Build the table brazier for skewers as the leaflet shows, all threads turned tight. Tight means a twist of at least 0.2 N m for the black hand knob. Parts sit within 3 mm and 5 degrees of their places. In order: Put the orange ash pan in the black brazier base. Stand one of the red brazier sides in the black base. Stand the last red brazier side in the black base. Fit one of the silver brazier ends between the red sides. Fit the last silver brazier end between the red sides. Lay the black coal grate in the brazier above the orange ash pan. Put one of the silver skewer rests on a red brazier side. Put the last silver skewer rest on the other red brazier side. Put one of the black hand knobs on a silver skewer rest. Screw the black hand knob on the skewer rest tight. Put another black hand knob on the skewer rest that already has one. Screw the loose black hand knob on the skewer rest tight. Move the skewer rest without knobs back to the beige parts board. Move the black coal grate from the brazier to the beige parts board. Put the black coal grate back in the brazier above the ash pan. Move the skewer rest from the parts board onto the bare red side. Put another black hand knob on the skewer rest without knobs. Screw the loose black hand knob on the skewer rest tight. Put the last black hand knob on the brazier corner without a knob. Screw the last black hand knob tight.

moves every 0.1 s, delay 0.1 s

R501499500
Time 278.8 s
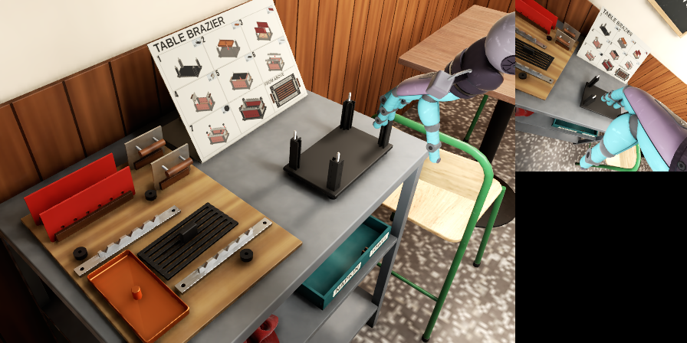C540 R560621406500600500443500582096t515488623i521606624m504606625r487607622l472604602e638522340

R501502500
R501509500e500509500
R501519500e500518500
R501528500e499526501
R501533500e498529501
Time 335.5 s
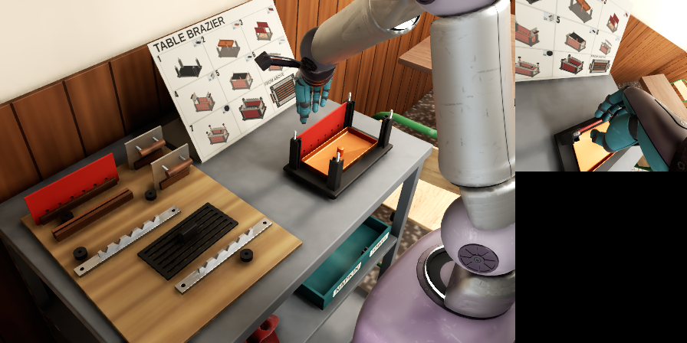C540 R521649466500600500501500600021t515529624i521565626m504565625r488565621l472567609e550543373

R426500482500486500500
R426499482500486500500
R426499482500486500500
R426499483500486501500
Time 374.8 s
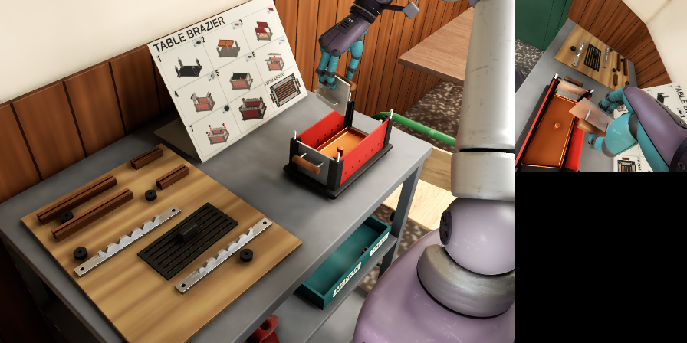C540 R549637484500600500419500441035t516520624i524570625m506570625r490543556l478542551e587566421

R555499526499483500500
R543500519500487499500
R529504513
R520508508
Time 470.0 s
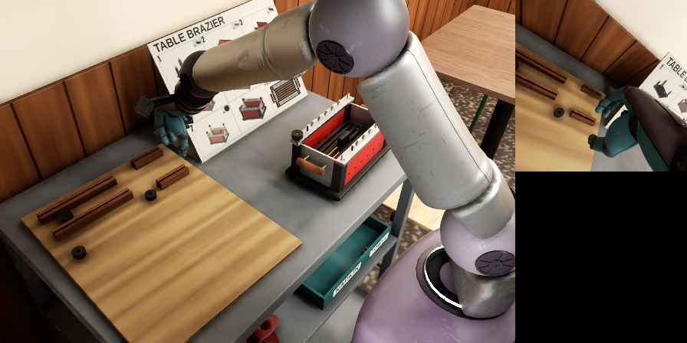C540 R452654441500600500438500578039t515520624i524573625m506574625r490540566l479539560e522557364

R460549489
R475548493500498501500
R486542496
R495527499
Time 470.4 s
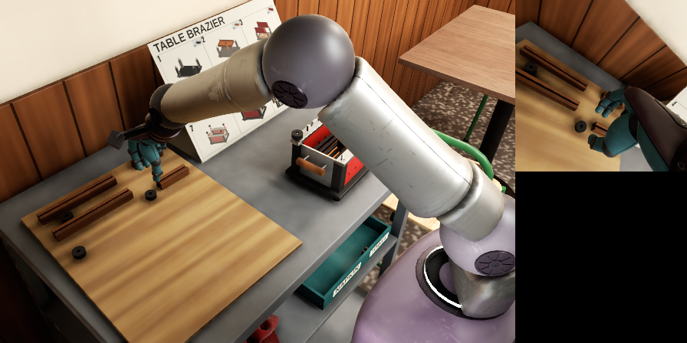C540 R441669438500600500435500576039t515520624i524573625m506574625r490540566l479539560e512567366

hold
R500505500
R501501500
hold
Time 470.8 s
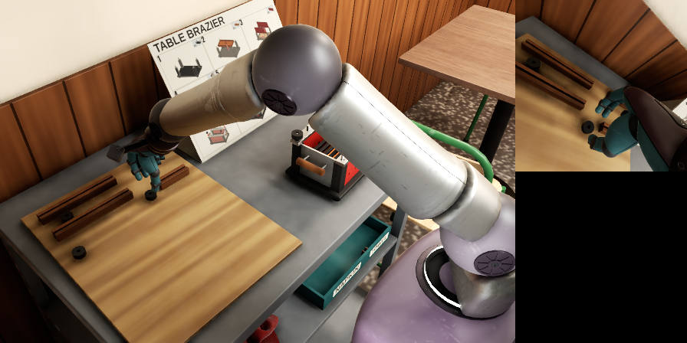C540 R440672438500600500435500576039t515520624i524573625m506574625r490540566l479539560e511569367

hold
hold
hold
hold
R502498500
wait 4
R501509500t500504500i500496500m500495500
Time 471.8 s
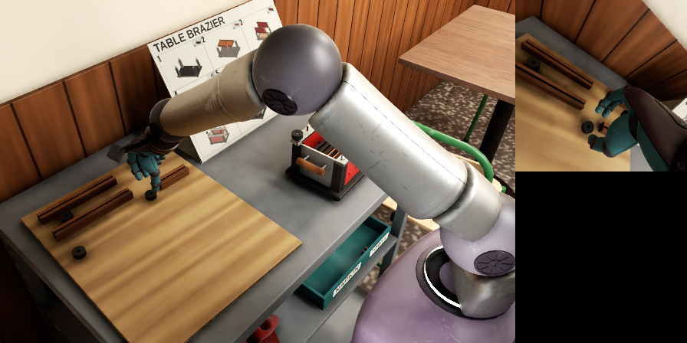C540 R441672438499600500435500576039t515520624i524573625m506574625r490540566l479539560e511568367

R501518500
R501526500t500504500i500495500m500495500
R501526500t500503500i500495500m500495500
R502519500t499503500m500495500
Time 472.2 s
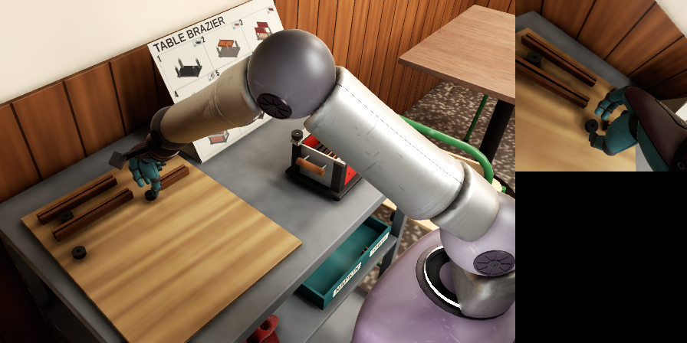C540 R440679438500600500435500576029t516524624i524568625m506568625r490540566l479539560e509571368

Rt499503500i500495500m500495500
R502504500t500503500i500495500m500495500
Rt500504500i500495500m500495500
Rt500499500i500499500m500495500
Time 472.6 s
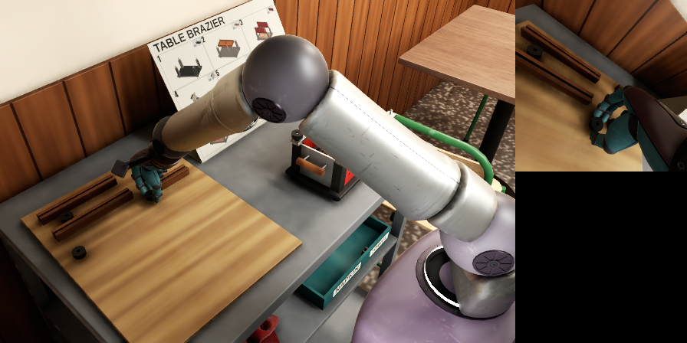C540 R441681438499600500435500576021t515526624i524563626m506562625r490540566l479539560e508573369

Rt500502500i500499500m500499500
Rt501508498i499497499m500498498r500501498l500501499
Rt501512497i499495498m500497498r500500497l501500497
Rl501501497
Ri499494499m499495499r500500497
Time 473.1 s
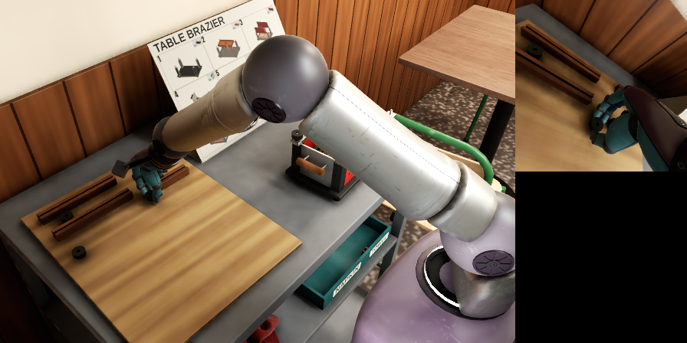C540 R441681438500600500435500576019t515528624i524562625m507561625r490540564l479539558e508573369

Rt501510498i499494499r500500497l501500497
Rl500500498
Ri499493498m500495498r500500497l500500498
Rt501511498l500500498
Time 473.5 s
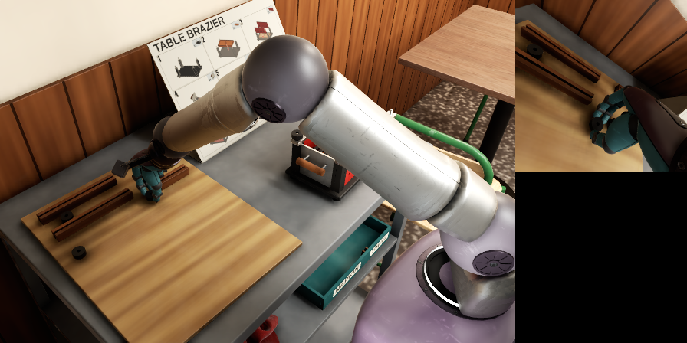C540 R441681438499600500435500576019t515528624i524562626m506560625r491540561l479540555e508573369

R501498500r499500497l500501498
R501488500t501512497r499501498l500501498
R501475500l500501498e505491490
R501456500t501513497r500501499
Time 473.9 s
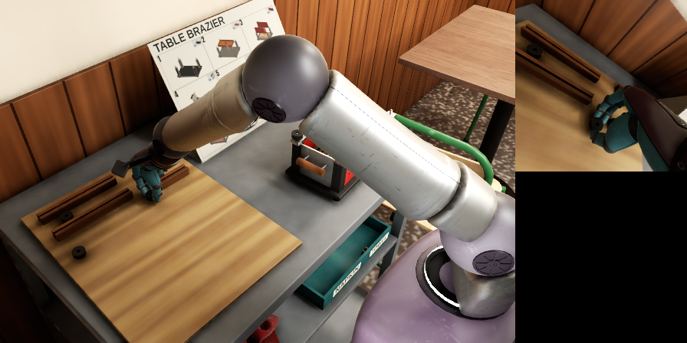C540 R441680438500600500435500576019t515528624i524562626m506560625r490540558l478541552e508572368

R503441500500499500500r500501499l500501499
R509431504i499493498m500495498r500501499
R517429508r500501499
R531436516500499499500
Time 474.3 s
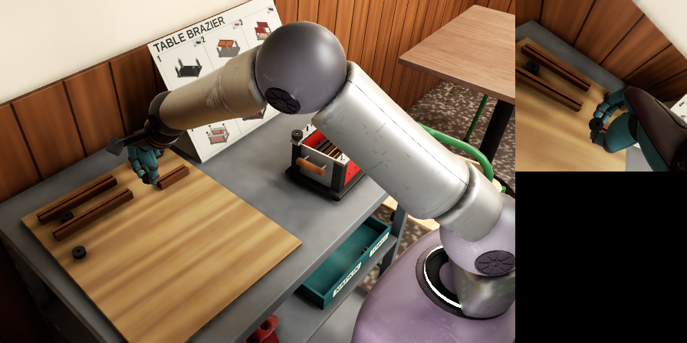C540 R441663438499600500435500576018t515528624i524562626m506560625r490542557l478542551e515563364

R544447523500498499500
R557463530r500501499
R563477533500497500500
R568488534500497500500
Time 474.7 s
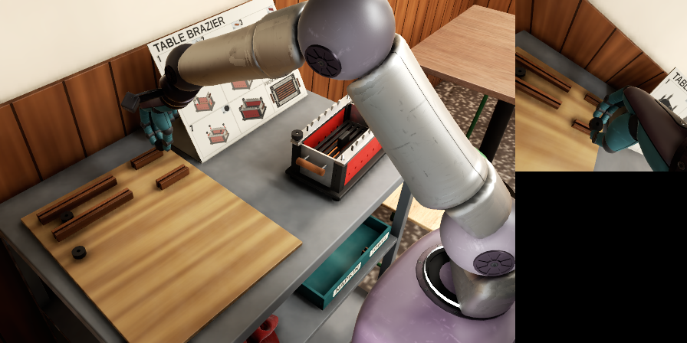C540 R454648445500600500434500575018t515528624i524562626m506560625r490542556l478542551e528553369

R569494536500496500500
R570497536
R570498536500497500500
R570498536500497500500e539491526
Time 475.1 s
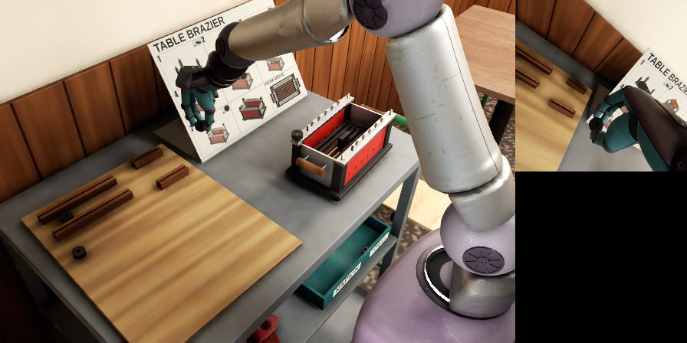C540 R474646457500600500431500572018t515528624i524562626m506560625r490543556l478542551e541548378

R570498536500497500500e537493525
R570499536500497500500e535496524
R570499536500497500500e534498524
R570499536500497500500e532500523
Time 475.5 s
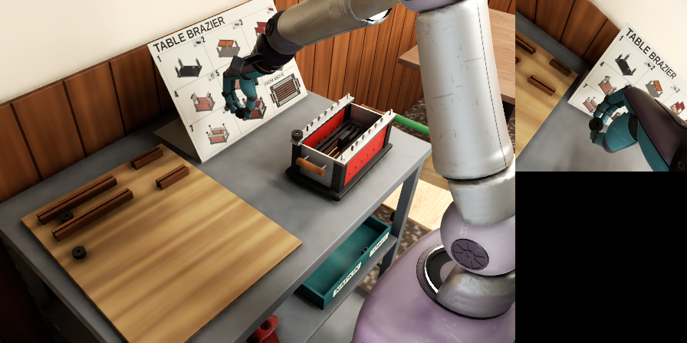C540 R495646468500600500429500570018t515528624i524562626m506560625r490543556l478542551e552546386

R570498537500497500500e529502523
R570498537500497500500e527504523
R570499536500496500500e525506524
R570499536e524508525
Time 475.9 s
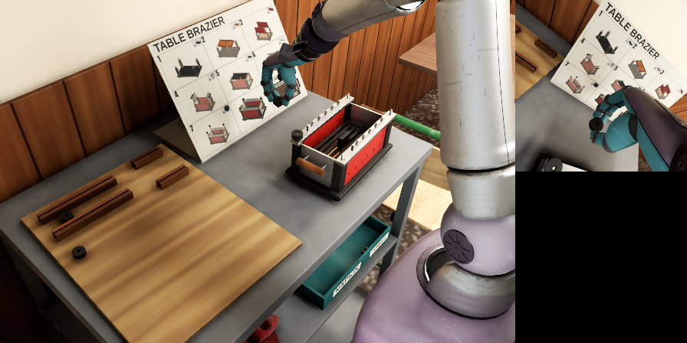C540 R513645478501600500427500568018t515528624i524562626m506560625r490543556l478542551e559546391

R570499536500497500500e523509526
R570499536501497500500e522511527
R568500534500497500500
R560499530500497500500
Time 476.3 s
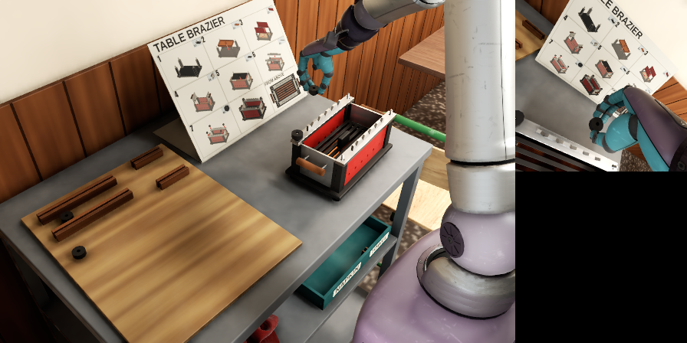C540 R537645492500600500424500565018t515528624i524562626m506560625r490543556l478542551e568550401

R550499524
R538501518
R527503513
R517509508501500500500
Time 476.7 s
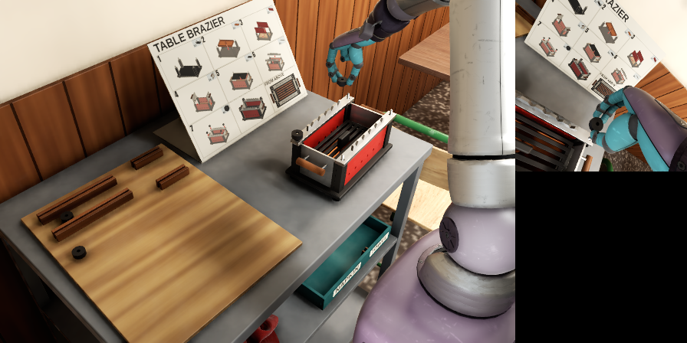C540 R552646500500600500423501564018t515528624i524562626m506560625r490543556l478542551e572553407

R509513504
R504512501
hold
hold
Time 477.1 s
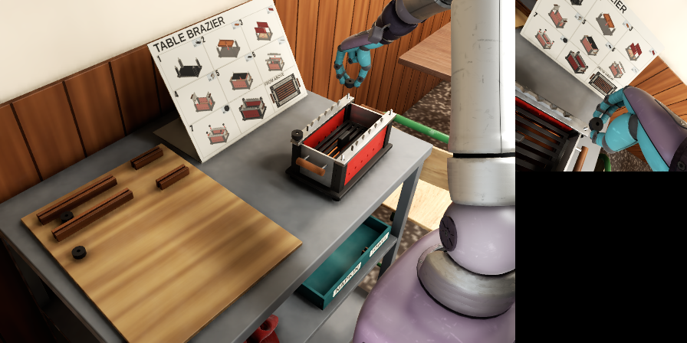C540 R555649501500600500423500564018t515528624i524562626m506560625r490543556l478542551e574555409

hold
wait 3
R499500498
R499500497
hold
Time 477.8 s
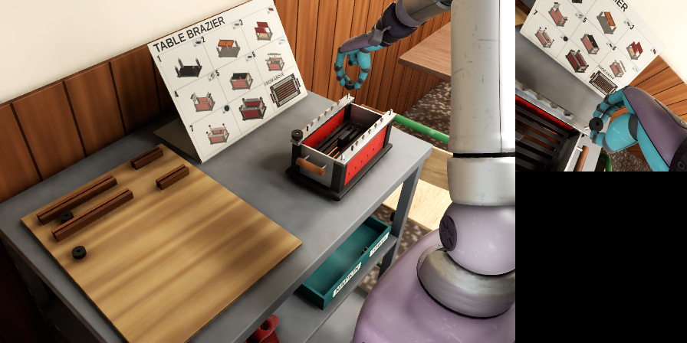C540 R555650501501600500423500564018t515528624i524562626m506560625r490543556l478542551e574555409

hold
hold
R500499499t502513496
hold
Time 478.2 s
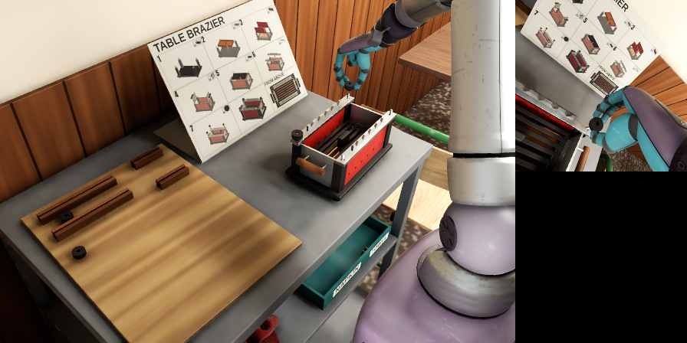C540 R555650501501600500423500564018t515528624i524562626m506560625r490543556l478542551e574554409

hold
R501502499499500501500
R502505499
R502507499498500501500
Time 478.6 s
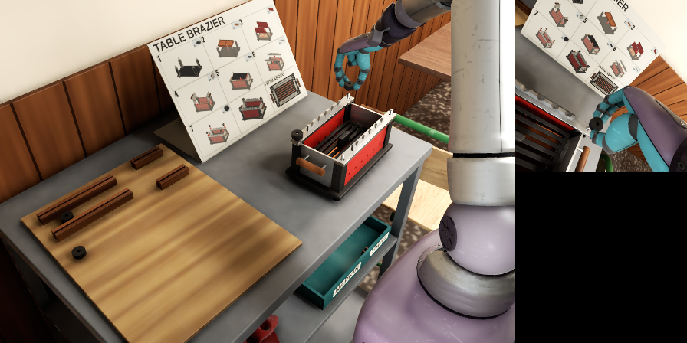C540 R555650501500600500423500564018t515528624i524562626m506560625r490543556l478542551e574555410

R501507499
R501507499
R500507499
hold
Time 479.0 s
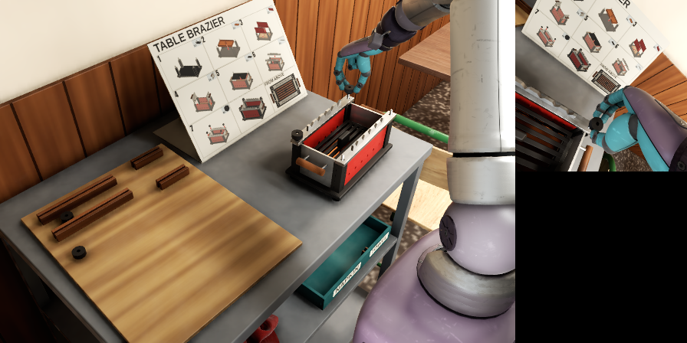C540 R555653501500600498423501564018t515528624i524562626m506560625r490543556l478542551e574556411

R500503499
hold
Ri498492497
hold
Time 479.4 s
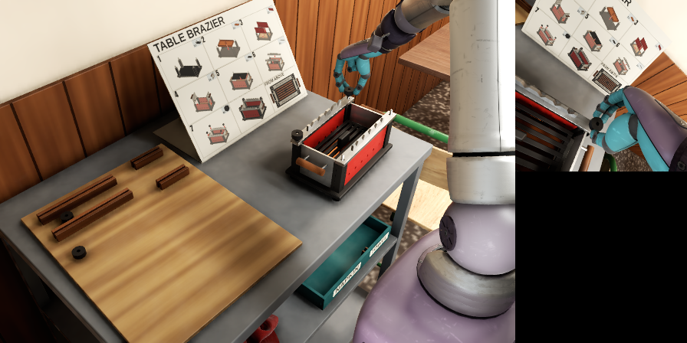C540 R555654501500600498423501564018t515528624i524562626m506560625r490543556l478542551e574556412

hold
R501501498501499500500t501507499i500496499m500498499
R502503498502499500500t500501500i501500500m500500501
R502504498t500498500i500502500m500502500
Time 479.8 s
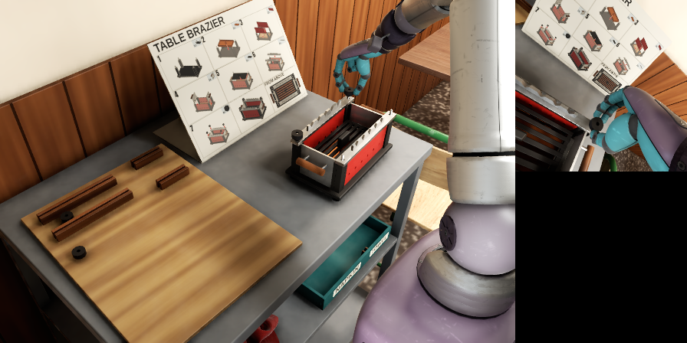C540 R555654501500600499422500563020t515527624i524562626m506561626r490543556l478542551e574556412

R502504499t500496500i500504500m500504500
R506502505t500495500i499504500m500504499
R509501513t500497500i500503500
R505500518t500501500
